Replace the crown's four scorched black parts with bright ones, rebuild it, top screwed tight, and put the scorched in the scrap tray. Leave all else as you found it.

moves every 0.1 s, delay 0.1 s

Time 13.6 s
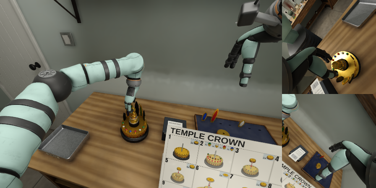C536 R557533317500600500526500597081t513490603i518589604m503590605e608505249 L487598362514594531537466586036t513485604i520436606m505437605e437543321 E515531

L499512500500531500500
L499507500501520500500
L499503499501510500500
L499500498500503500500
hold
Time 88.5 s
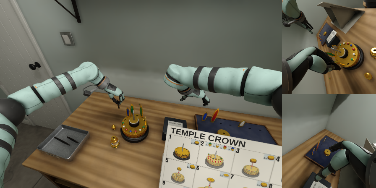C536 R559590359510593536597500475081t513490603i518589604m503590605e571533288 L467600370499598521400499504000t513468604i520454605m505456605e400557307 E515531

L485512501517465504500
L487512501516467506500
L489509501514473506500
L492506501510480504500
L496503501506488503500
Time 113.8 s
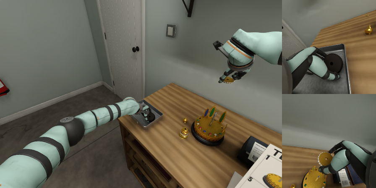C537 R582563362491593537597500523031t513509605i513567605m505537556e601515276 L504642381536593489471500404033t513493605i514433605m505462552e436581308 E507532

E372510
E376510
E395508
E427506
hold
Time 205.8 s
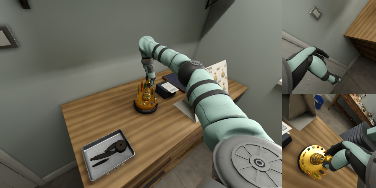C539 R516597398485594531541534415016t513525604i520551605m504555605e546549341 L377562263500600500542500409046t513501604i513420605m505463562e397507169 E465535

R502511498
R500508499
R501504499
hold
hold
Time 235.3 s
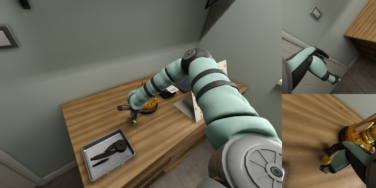C539 R498642361497594466509534594040t513513604i520565605m506565606e547538340 L377562263500600500542500409046t513501604i513420605m505463562e397507169 E465535

Rt500505500i500495500m500494499
hold
Ri500495500m500495500
Rt500504500i500495500m500496500
Ri500495500m500496500
Rt500504500i500495500m500496500
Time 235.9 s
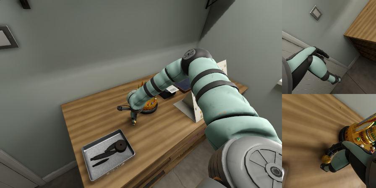C539 R498642361497594466509534594027t513519604i520559605m505558605e547538340 L377562263500600500542500409046t513501604i513420605m505463562e397507169 E465535

Rt500504500i500495500m500496500
Rt500499500i500499500m500498500
Rt500509498i499496499m500497499
Rt501518495i499492497m499493497
Rt502525492i498489496m499490496
Ri498488496
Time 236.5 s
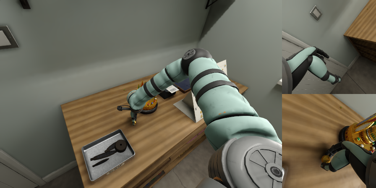C539 R498642361497594466509534594022t513521604i520555605m505555605e547538340 L377562263500600500542500409046t513501604i513420605m505463562e397507169 E465535

R501491499t503523492i498487496m500489496
R501478499e513492498
R502471503500489500500
R505470509500473500500
R506473513500462500500
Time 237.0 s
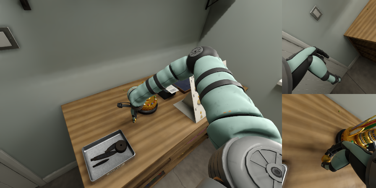C539 R498635362500594466502534594020t513522604i520555605m505554605e552536339 L376563263500600500542500409046t513501604i513420605m505463562e397507169 E465535

R506476514500458501500
R507478514500457500500
R507479514500456500500
R507479514500456500500
R507479513500456500500
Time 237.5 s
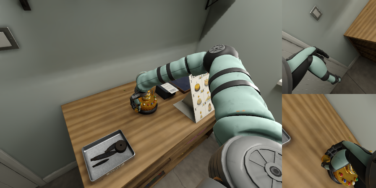C539 R502621371526594477430534562020t513522604i520555605m505554605e565535337 L376563263500600500542500409046t513501604i513420605m505463562e397507169 E465535

R508478513500456500500
R508478513500456500500
R508479513500456500500
R508479513500456500500
R508479512500456500500e486502504
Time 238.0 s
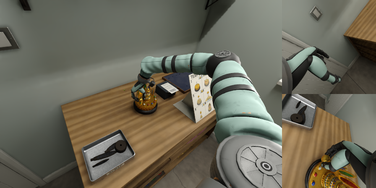C539 R506611379534594501406534497020t513522604i520555605m505554605e566539337 L376563263500600500542500409046t513501604i513420605m505463562e397507169 E465535

R509479512500456500500
R509478513501456499500
R509478513501457499500
R510479513501457499500
R510479514501456499500
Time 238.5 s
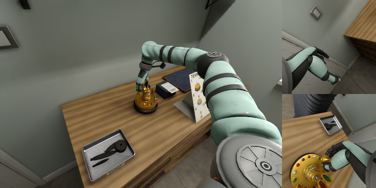C539 R511598387519594528446533423020t513522604i520555605m505554605e557541339 L377562263500600500542500409046t513501604i513420605m505463562e397507169 E465535

R510479514501456499500
R510479514501457499500
R509487514501458498500
R509500513501460498500
R507512510501471499500
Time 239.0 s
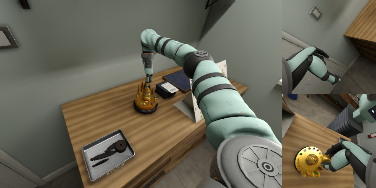C539 R515590396492594533520534408020t513522604i520555605m505554605e546542340 L377562263500600500542500409046t513501604i513420605m505463562e397507169 E465535

R504520505501486499500
R502516501
R501506499t501522493
hold
R501498498501500500500
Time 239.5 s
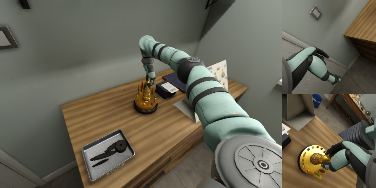C539 R516597398486594530538534414020t513522604i520555605m505554605e545546340 L377562263500600500542500409046t513501604i513420605m505463562e397507168 E465535

hold
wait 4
R501498498
hold
hold
R501500498
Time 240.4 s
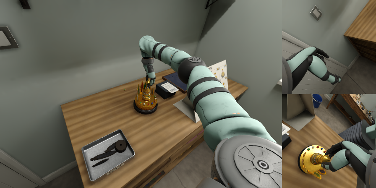C539 R516597398486594531538534414020t512522604i520555605m505554605e546546340 L377562263500600500542500409046t513501604i513420605m505463562e397507169 E465535

R500504497
R500509497
R501510498
R501508498
R501504498
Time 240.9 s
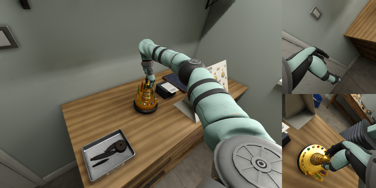C539 R516601398486594531538534414020t512522604i520555605m505554605e547548341 L377562263500600500542500409046t513501604i513420605m505463562e397507169 E465535

Rt503523492
R502500499
hold
Rt502518495i499491498m500492497
R501500499500498499500t501506499i500497499m500497499
R501500500500495499500t500499500i500501500m500501500
R501500500500490500500t500499500i500501500
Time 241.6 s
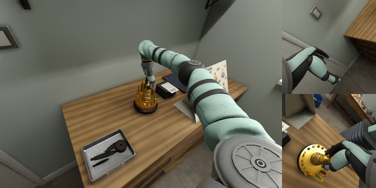C539 R516602398486594531539534415021t512521604i520555605m505554605e547549341 L377562263500600500542500409046t513501604i513420605m505463562e397507169 E465535

R502499500500483500500t499498500i500502500m500502500
R502498500500472500500t500498500i500502500m500503500
R502497500500463500500t500495500i500505500m500506500
R502497500500460500500t500497500i500505500m500506500
R502497500500463500500
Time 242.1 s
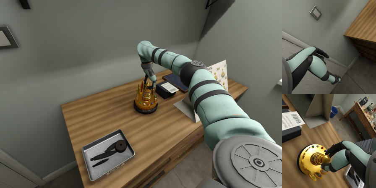C539 R516602398474594522571534439028t512518605i520559605m505558605e549550340 L377562263500600500542500409046t513501604i513420605m505463562e397507169 E465535

R501497500500477500500t501500500m500502500
hold
Rt501501500
hold
Rt500504500i500497500m500498500
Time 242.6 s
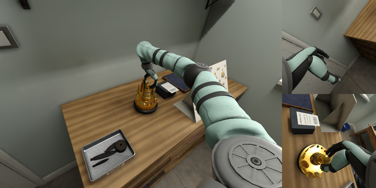C539 R516602398468594512588534468034t513516605i520563605m505563605e552551340 L377562263500600500542500409046t513501604i513420605m505463562e397507169 E465535

R501498498500501500500t500505500i500494500m500495500
R501498498500502500500t500505500
R500499499500503501500t500505500i500494500m500495500
R500499499500504500500t500499500i500494500m500495500
R501499499500506500500t500499500i500499500m500495500
R500499499501512500500t500504499i499497499m500499500
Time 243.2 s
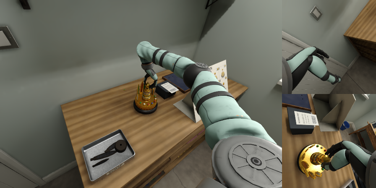C539 R516602398469594513587534464023t513521605i521557606m505557605e552551340 L377562263500600500542500409046t513501604i513420605m505463562e397507169 E465535

R499499498501529500500t501513497i499494498m500497498
R498499497500546500500t502520494i499491497m500494497
R498499497500553500500t503521494i498490497m500492496
R498498498500554500500t503520494i498490497e485494500
R499498498500554500500m499491497
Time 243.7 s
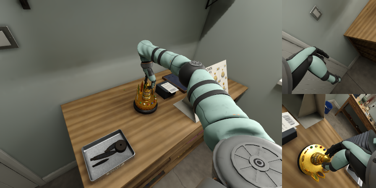C539 R516602398483594530548534419021t512522604i521555605m505556605e547550341 L376562263500600500542500409046t513501604i513420605m505463562e397507169 E465535

R498499498500554500500e498506499
R498499499500554501500t504518494
R499499500500555501500e511507500
R499499500500555500500
R500499500500554500500
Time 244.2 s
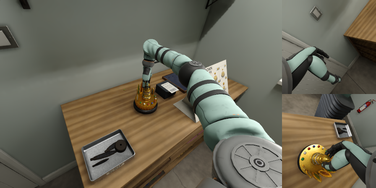C539 R516602398517594530454534418020t513523604i520555605m505556605e548550341 L377562263500600500542500409046t513501604i513420605m505463562e397507169 E465535

R500499501500554500500
R501499501500554500500
R501499501501554501500
R502499501501554501500e521487496
R503499501500554500500
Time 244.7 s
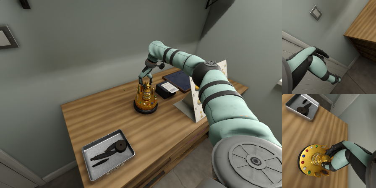C539 R516602398535594500406535499020t513523604i520555605m505556605e561548339 L377562263500600500542500409046t513501604i513420605m505463562e397507169 E465535

R503499501500554500500
R503499500501554500500
R504499499500555500500
R504499499500555500500
R504499498500554499500
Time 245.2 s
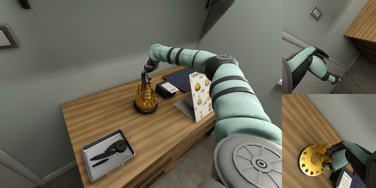C539 R516602398517594470453534581020t512523604i520556605m505556605e567541337 L377562263500600500542500409046t513501604i513420605m505463562e397507169 E465535

R504499498500554499500e490487501
R504500497500554499500
R503500496500555499500
R503500496500555499500t501517495i498489497
R503499496499554499500
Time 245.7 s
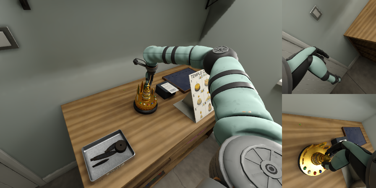C539 R516602398479594473555535576020t513523604i520556605m505556605e560535337 L376563263500600500542500409046t513501604i513420605m505463562e397507169 E465535

R502500496499554499500e473494503 Le501499502
R502500495499554499500e470495501
R501499495499551499500
R500499496500531498500
R500499497500510499500
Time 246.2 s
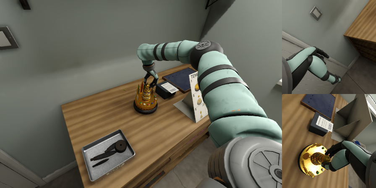C539 R516602398465594502594535497020t513523604i520555605m505556605e549533338 L376563263500600500542500409046t513501604i513420605m505463562e397507169 E465535

hold
hold
R500500498499497499500t500509498i499495499m500496499
R500500498500494499500t500501500i500499500m500499500
R500499498500489500500t500499500i500501500m500501500
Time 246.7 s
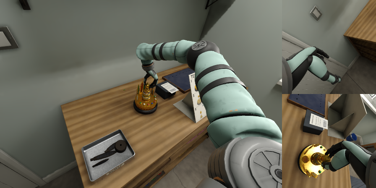C539 R516602398466594502594534495021t513522604i520556606m505556605e549533339 L376563263500600500542500409046t513501604i513420605m505463562e397507169 E465535

R500499499500481500500t500499500i500502500m500502500
R500500500500466500500t499498500i500502500m500502500
R500500501500452500500t499497500i500502500m500503500
R500498501500446500500t499496500i500504500m500505500
R500498500500445500500i499504499m501504500
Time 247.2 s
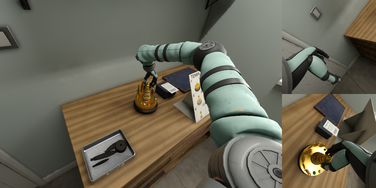C539 R516603398469594485584534541027t513520604i520559606m505559605e555533338 L376563263500600500542500409046t513501604i513420605m505463562e397507169 E465535

R499498500500446500500t500498500i500502499m501502500
R499498500500446500500
R499499499500445501500e513507499
R499499499500445501500
R498498499500446501500
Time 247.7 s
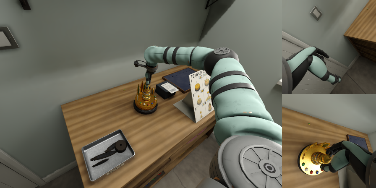C539 R516602398498594465506535594033t513517604i520562605m505562605e565537337 L376562263500600500542500409046t513501604i513420605m505463562e397507169 E465535

R498498498500446500500
R499499497500445500500
R499499497500445501500
R500499497500445501500
R500499497500445500500e482512505
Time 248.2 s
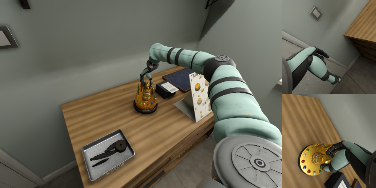C539 R516602398530594484416534543033t513517604i520562605m506562605e564546338 L377562263500600500542500409046t513501604i513420605m505463562e397507169 E465535

R500499496500446500500
R500498496501446500500
R501498497501445500500
R502498497500445499500
R502499497500446499500
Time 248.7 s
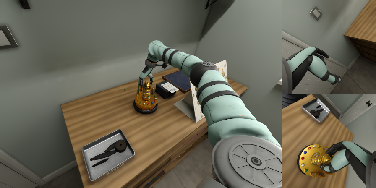C539 R516602398529594516416533457033t513517604i520562605m506562605e556550340 L377562263500600500542500409046t513501604i513420605m505463562e397507169 E465535

R502498497501445499500
R503498497501445499500e481499500
R504498498501445499500
R503498498501445499500
R503499499501446499500
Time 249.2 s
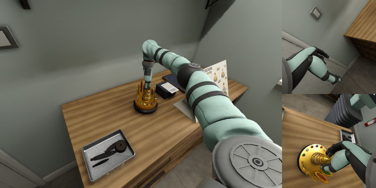C539 R516602398497594534506534406033t513517604i520562605m506562605e546552341 L377562263500600500542500409046t513501604i513420605m505463562e397507169 E465535

R503498500501446499500
R503498500500446499500
R503499501500446499500
R501498501500449500500
R501498500500469500500
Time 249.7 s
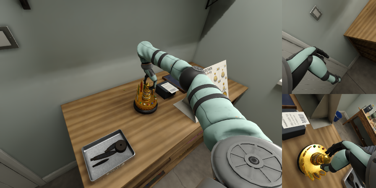C539 R516603398471594518580534450033t513517604i520562605m506562605e550555340 L377562263500600500542500409046t513501604i513420605m505463562e397507169 E465535

hold
hold
hold
Rt500506500i500496500m500495500
R500498498500502501500
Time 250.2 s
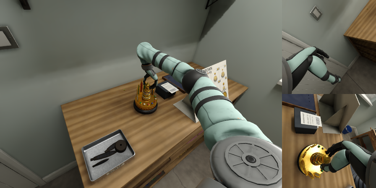C539 R516602398468594509590534474033t513517604i520562605m506562605e552557340 L376562263500600500542500409046t513501604i513420605m505463562e397507169 E465535

R500498498500503501500m500495500
R501498498501504500500t500504500i500496500m500495500
R500498498501506500500t500505499i499499500m500497499
R500499499500512500500t501516495i499494499m499493497
R500499498499529500500t503526490i498489497m499488495
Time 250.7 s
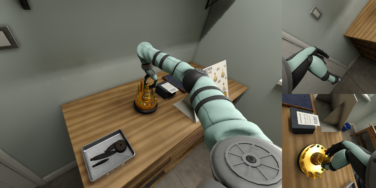C539 R516602398468594514586535463023t512522604i520558605m505557605e551556340 L376562263500600500542500409046t513501604i513420605m505463562e397507169 E465535

R499498497500547500500t504528488i498487496m499487494
R499498497500554500500t504524491i498489497m500489496
R500498497500555500500t505525490i498487496m500488495
R500498497500555500500
R499498498500555500500t505526489
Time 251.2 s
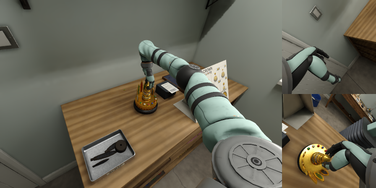C539 R516602398491594533526534410020t511524604i520557605m505556605e546553340 L377562263500600500542500409046t513501604i513420605m505463562e397507169 E465535

R499498498500555500500e502495500
R499498498500555500500
R500498499500555501500
R500498499500555501500
R500498499500555500500
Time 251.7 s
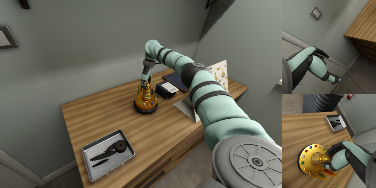C539 R516602398527594521427534441020t511524604i520557605m505556605e552550340 L377562263500600500542500409046t513501604i513420605m505463562e397507168 E465535

R500498500500555500500e522493497
R500498500501555501500
R501498500501555501500
R501498500500555500500
R501498500500555500500t507525490e512484495
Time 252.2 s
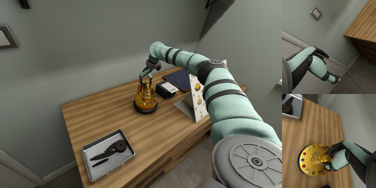C539 R516602398533594490410534526020t510525604i520557605m505556605e562547338 L377562263500600500542500409046t513501604i513420605m505463562e397507168 E465535

R502498499501554500500
R502498499501554500500
R502498499500555500500
R502499498500555500500
R502499498500555500500
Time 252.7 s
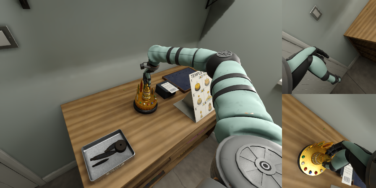C539 R516602398507594466478535591020t512524604i520558605m505556605e566539337 L377562263500600500542500409046t513501604i513420605m505463562e397507169 E465535

R502499498500555499500e486489502
R502499497500555499500 Le499501501
R501499497500555499500
R501499497500555499500e476495503
R501499497500555499500
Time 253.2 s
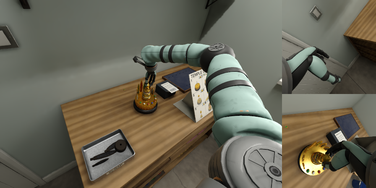C539 R516602398474594477569535563020t512524604i520558605m505556604e560534338 L376562263500600500543500409046t513501604i513420605m505463562e397507169 E465535

R501499497500554499500
R501499497500551499500
R501499498500531499500
R501499499499510499500
hold
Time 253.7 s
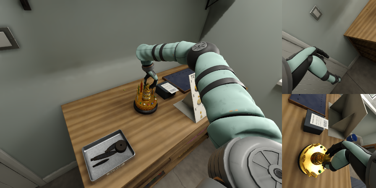C539 R516603398466594503594534494020t512524604i520558605m505556605e550533339 L376563263500600500542500409046t513501604i513420605m505463562e397507169 E465535

hold
R501499499500497500500t505520493i498490497m500491497
R501499499500494500500t502507498i499496499m500497499
R501499500500489500500t500499500i500501500m500501500
R501499500500482500500t499499500m500501500
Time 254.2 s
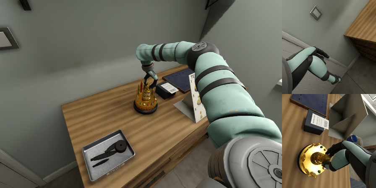C539 R516603398466594501594534499021t513523604i520558605m505556605e549534339 L376563263500600500542500409046t513501604i513420605m505463562e397507169 E465535

R501499500500467500500t499499500i500502500m500502500
R500499501500452500500t499498500i500502500m500502500e518500497
R500498502500446501500t500495500i500504500m500505500
R499498501500446501500t500494500
R499498500501445500500t500496500i500501500
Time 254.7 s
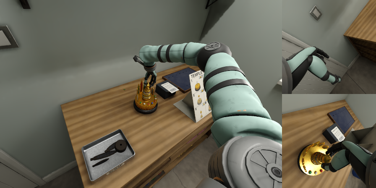C539 R516602398475594476567535565030t512519604i520562605m505561605e558533338 L377562263500600500542500409046t513501604i513420605m505463562e397507169 E465535

R499498500501445500500i500499500
R498498499500446501500e512508499
R498498499500446501500t501500500
R498498499500445501500
R498499498500445500500
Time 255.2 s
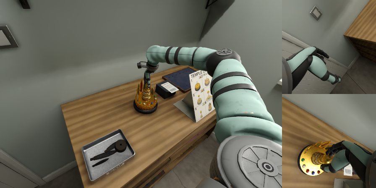C539 R516602398512594468467534588034t513516604i520562605m505563605e567539337 L377562263500600500542500409046t513501604i513420605m505463562e397507169 E465535

R499499497500445500500
R499498497500445500500
R500499497500445500500e487511504
R500499497500445500500
R500498496500446500500
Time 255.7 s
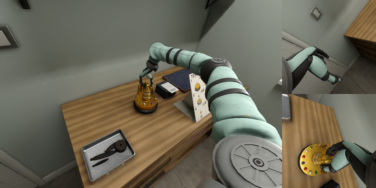C539 R516603398533594491409534524034t513516604i520562605m505563605e564545338 L376562263500600500542500409046t513501604i513420605m505463562e397507169 E465535

R500499496500446500500
R501499497500445500500
R502498497500445499500
R502498497501445499500
R502498497501445499500
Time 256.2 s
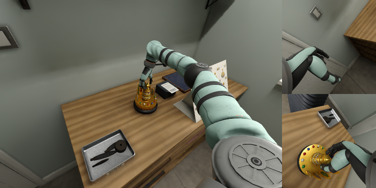C539 R516603398520594527441534427034t513516604i520562605m505563605e550552340 L377562263500600500542500409046t513501604i513420605m505463562e397507169 E465535

R503498497501446499500
R503498498500446499500e485499499
R503498498500445499500
R503498499501445499500
R503498500501446499500
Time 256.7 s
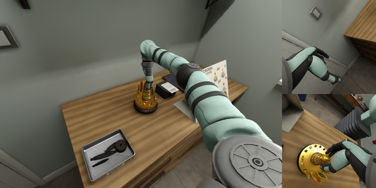C539 R516602398487594532535534413034t513516604i520562605m505563605e546552341 L377562263500600500542500409046t513501604i513420605m505463562e397507169 E465535

R504498500501446499500
R502498500500446500500
R502499501500450500500
R502499500500469500500
R500498499
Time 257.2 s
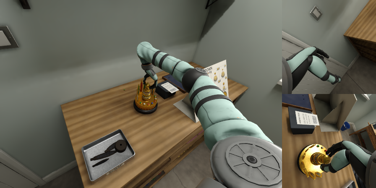C539 R516602398468594511589534470034t513516604i520562605m505563605e552556340 L377562263500600500542500409046t513501604i513420605m505463562e397507169 E465535

R500498499501499500500
hold
R501499499500500500500
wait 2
R500498498500501500500t500502500i500498500m501498500
R500498498500502501500t500504500i500496500m501495500
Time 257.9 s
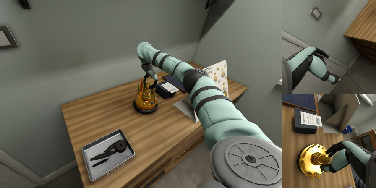C539 R516602398467594510590534474034t513516604i520562605m505563605e553556340 L377562263500600500542500409046t513501604i513420605m505463562e397507169 E465535

R500498499500503501500t500504500i500496500
R501498499500504500500t500504500i500496500m500495500
R501498498500506500500t500503500i500496500m500495500
R500499498500512500500t500503500i500496500m500495500
R499499498500529500500t500505499i500498499m499498499
